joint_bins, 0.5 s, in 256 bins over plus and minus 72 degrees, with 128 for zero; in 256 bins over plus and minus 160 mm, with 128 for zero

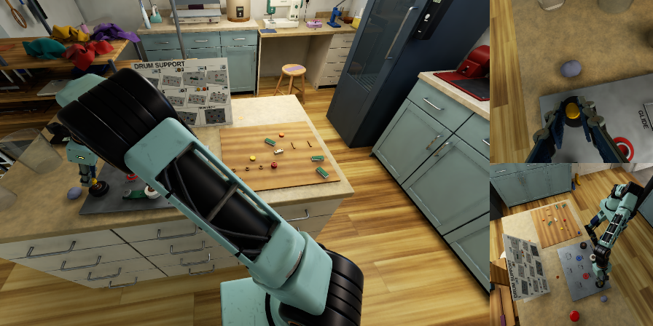R joints -55 47 -17 70 42 50 112, 461 565 103, 0 46 -89, 100 -2 0, 23. Torso joints 336. Base. Camera -2 123 611, 66 -10 -74, -15 -99 0

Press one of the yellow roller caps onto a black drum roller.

128 130 129 129 129 126 126 24 128 128 128 128
